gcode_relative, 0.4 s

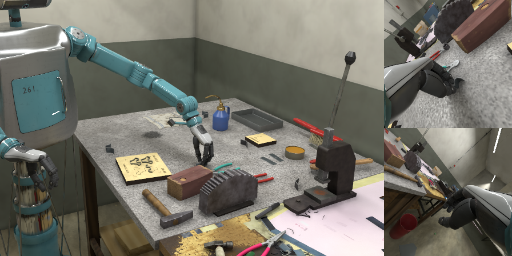R 425 -238 143, 47 1 -88, 87 19 46, 24, tips 15 27 125, 24 67 125, 7 66 125. L 574 373 28, 0 0 -100, -98 18 0, 6, tips 15 -35 125, 24 -56 126, 7 -57 126. Base. Camera 1326 -905 717, -50 79 -35, 84 54 2

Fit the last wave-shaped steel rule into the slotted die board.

T1 G91 G1 X0.0 Y0.0 Z0.0 A0.0 B0.0 C0.0 S23.4
T2 G91 G1 X0.0 Y-0.2 Z19.4 A0.0 B0.0 C0.0 S0.0
T2 M100 (thumb) 0.7 -6.7 -2.6
T2 M100 (index) -0.6 0.8 -1.1
T2 M100 (middle) -0.8 0.5 -1.6
